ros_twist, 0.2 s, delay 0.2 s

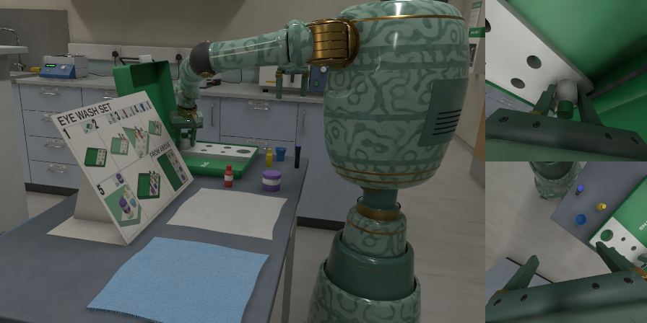R 412 -8 1052, 0 0 -100, 0 100 0, 110. L 617 312 867, 27 -9 -96, 33 94 1, 43. Base. Camera -638 1033 1249, 75 -59 -30, -61 -79 3

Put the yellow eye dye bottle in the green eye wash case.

right_twist: {linear: {x: 0.000, y: 0.000, z: 0.000}, angular: {x: 0.00, y: 0.00, z: 0.00}}
right_gripper: {position: 0.110}
left_twist: {linear: {x: -0.002, y: 0.002, z: 0.016}, angular: {x: 0.00, y: 0.00, z: 0.00}}
left_gripper: {position: 0.051}
cmd_vel: {linear: {x: 0.000, y: 0.000}, angular: {z: 0.00}}
